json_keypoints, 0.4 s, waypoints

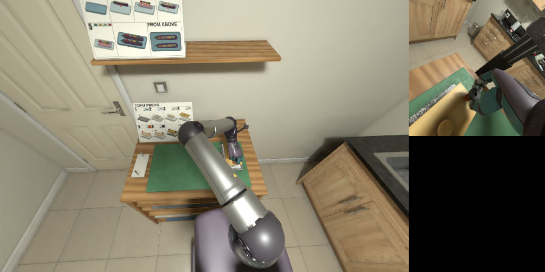R 482 -65 137, 0 0 -100, -95 -30 0, 27, tips 16 25 124, 24 67 125, 6 66 125, -10 43 56, -22 42 51. Base. Camera 20 151 934, 63 -3 -77, -5 -100 0
{"arm": {"points": [482.5, -65.3, 256.6, 504.7, -57.9, 136.6, 460.1, -72.1, 136.6], "thumb": [15.5, 25.1, 124.4], "index": [24.1, 67.2, 125.5], "middle": [6.3, 66.5, 125.0], "ring": [-10.1, 42.6, 55.7], "little": [-21.8, 41.7, 51.1]}, "base": [0.0, 0.0, 0.000]}

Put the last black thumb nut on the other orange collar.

{"arm": {"points": [481.5, -64.9, 247.6, 496.7, -59.7, 127.6, 466.1, -69.5, 127.6], "thumb": [16.1, 38.0, 121.5], "index": [22.7, 58.4, 123.3], "middle": [6.2, 62.2, 123.7], "ring": [-10.3, 42.9, 55.3], "little": [-21.2, 41.3, 51.6]}, "base": [-0.3, 0.1, 0.000]}
